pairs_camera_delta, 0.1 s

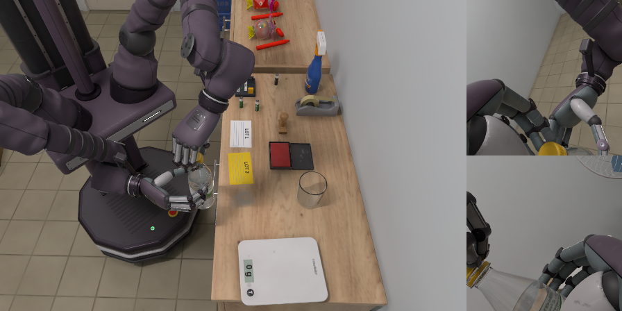R -93 62 859, 92 -32 24, 40 73 -55, 54, tips 15 7 140, 21 76 140, 4 77 141, -13 77 136, -28 74 120. L -91 0 786, 2 61 79, 76 -52 38, 23, tips 15 -23 139, 20 -61 141, 3 -61 140, -12 -55 136, -27 -58 121. Camera 884, -1 -60 -80

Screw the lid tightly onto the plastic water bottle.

R: position x=+0 y=+0 z=-1 rotation rx=-0.1 ry=+0.0 rz=-0.2 grip=-14 thumb thumb_x=+1 thumb_y=+29 thumb_z=-5 index index_x=+0 index_y=-17 index_z=-4 middle middle_x=+0 middle_y=-10 middle_z=-2 ring ring_x=+1 ring_y=-5 ring_z=-1 little little_x=+0 little_y=+0 little_z=+0 | L: position x=+2 y=-1 z=+1 rotation rx=+0.9 ry=+11.1 rz=+14.8 grip=-15 thumb thumb_x=+0 thumb_y=-27 thumb_z=-9 index index_x=-1 index_y=+17 index_z=-7 middle middle_x=+1 middle_y=+10 middle_z=-4 ring ring_x=+0 ring_y=+0 ring_z=+0
